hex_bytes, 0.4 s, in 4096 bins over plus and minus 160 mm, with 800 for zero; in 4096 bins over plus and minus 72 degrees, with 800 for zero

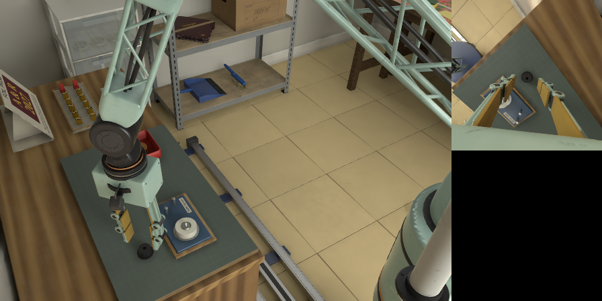R -203 833 625, 1 100 0, -96 1 30, 66. Camera 921, 0 67 75, 100 0 0

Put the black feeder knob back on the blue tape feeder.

80A80A83B800800800A09
